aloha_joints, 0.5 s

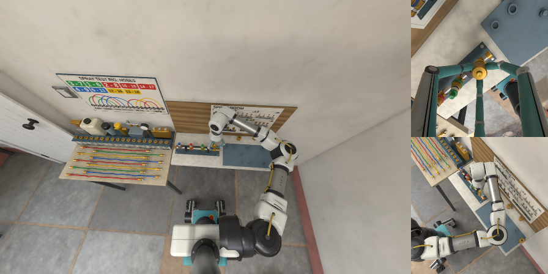R joints 89 33 -78 95 -95 98 46, 532 -60 89, 0 0 -100, -96 -26 0, 26, tips 0 -19 199, 17 9 199, -17 10 199. Torso joints 282. Base. Camera 126 -5 980, 47 1 -88, 1 -100 0
[1.557, 0.569, -1.369, 1.652, -1.653, 1.718, 0.801, 0.15, 0.000, -0.019, 0.199, 0.017, 0.009, 0.199, -0.017, 0.010, 0.199, 0.282, 0.000, 0.000, 0.000]

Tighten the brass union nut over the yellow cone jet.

[1.544, 0.563, -1.347, 1.648, -1.664, 1.738, 2.051, 0.06, 0.000, -0.003, 0.194, -0.005, -0.001, 0.191, 0.004, -0.004, 0.191, 0.283, 0.000, 0.000, 0.000]
